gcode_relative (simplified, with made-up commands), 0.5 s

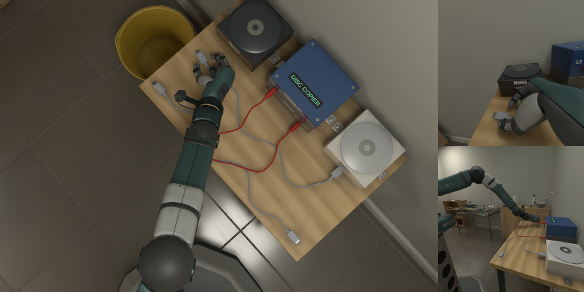R 226 -749 29, 62 -44 -65, -58 -81 0, 18, tips 15 24 125, 15 70 126, 7 43 74. Base. Camera 77 -446 1373, 3 -9 -100, -93 -37 1

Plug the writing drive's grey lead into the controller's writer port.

G91 G1 X6.8 Y-5.8 Z-15.5 A-0.1 B0.0 C0.2 S18.4
